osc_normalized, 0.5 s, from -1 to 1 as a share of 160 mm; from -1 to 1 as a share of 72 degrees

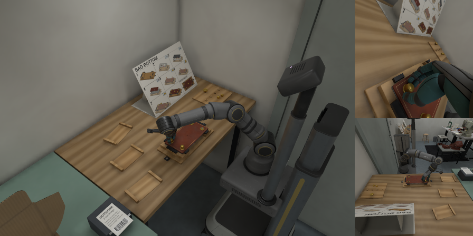R 424 272 55, -1 1 -100, 34 -94 -1, 21, tips 13 23 104, 20 56 105, 5 56 105. Base. Camera -179 1008 1006, 46 -60 -65, -79 -62 1

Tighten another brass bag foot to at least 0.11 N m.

[-0.006, 0.000, 0.003, 0.004, -0.007, 0.530, 0.48, 0.000, 0.000, 0.000, 0.000, 0.000, 0.000, 0.000, 0.000, 0.000, 0.000, 0.000, 0.000]
